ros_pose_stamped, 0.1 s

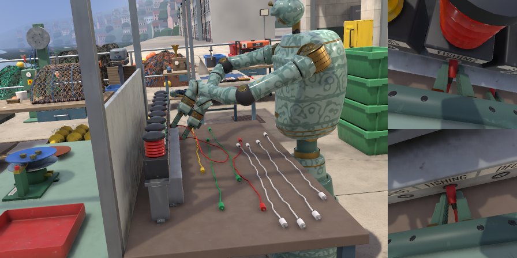R 607 -165 53, 57 1 -82, 0 -100 -1, 16. L 653 -6 163, 58 -1 -82, 0 -100 1, 16. Base. Camera 624 1763 593, -4 -97 -25, -100 6 -7
right_pose: {position: {x: 0.6072, y: -0.1648, z: 0.0532}, orientation: {x: -0.954, y: 0.001, z: -0.301, w: 0.003}}
right_gripper: {position: 0.0163}
left_pose: {position: {x: 0.6527, y: -0.0056, z: 0.1625}, orientation: {x: 0.953, y: 0.002, z: 0.303, w: 0.007}}
left_gripper: {position: 0.0159}
base: {forward: 0.0000, left: 0.0000, turn_left: 0.000}

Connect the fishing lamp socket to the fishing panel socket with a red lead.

right_pose: {position: {x: 0.6055, y: -0.1653, z: 0.0535}, orientation: {x: -0.954, y: 0.001, z: -0.301, w: 0.003}}
right_gripper: {position: 0.0273}
left_pose: {position: {x: 0.6513, y: -0.0054, z: 0.1629}, orientation: {x: 0.954, y: 0.002, z: 0.299, w: 0.006}}
left_gripper: {position: 0.0000}
base: {forward: -0.0002, left: 0.0000, turn_left: 0.000}
